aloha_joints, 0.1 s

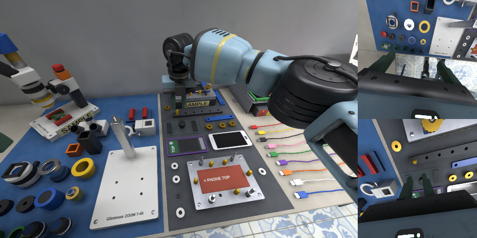R joints 130 1 -96 51 -80 90 -137, 630 -12 79, -1 1 -100, 11 -99 -1, 25. L joints 159 67 -83 126 126 -112 67, 335 300 264, 1 1 -100, 0 -100 -1, 110. Torso joints 319. Base. Camera 223 -2 414, 71 -2 -71, -3 -100 0
[2.774, 1.165, -1.453, 2.200, 2.206, -1.959, 1.178, 1.00, 2.266, 0.022, -1.671, 0.895, -1.404, 1.567, -2.388, 0.22, 0.319, 0.000, 0.000, 0.000]

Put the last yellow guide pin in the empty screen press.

[2.774, 1.165, -1.453, 2.200, 2.207, -1.959, 1.178, 1.00, 2.228, -0.090, -1.681, 0.645, -1.423, 1.559, -2.525, 0.22, 0.319, 0.000, 0.000, 0.000]
